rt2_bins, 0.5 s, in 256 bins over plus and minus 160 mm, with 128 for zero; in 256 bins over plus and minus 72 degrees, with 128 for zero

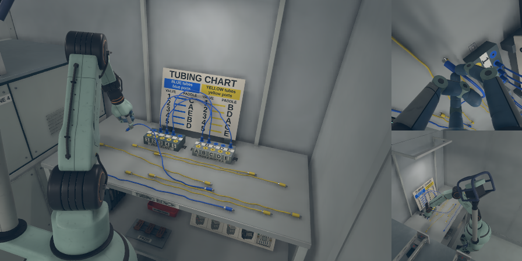R 518 165 107, 28 -14 -95, 36 -90 24, 14, tips 0 28 100, 7 2 142, -10 3 143. Base. Camera -447 -423 712, 84 22 -49, 28 -96 4

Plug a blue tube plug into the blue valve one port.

0 186 71 131 71 103 133 255 128 128 128 128 128 128 128 128 128 128 128 128
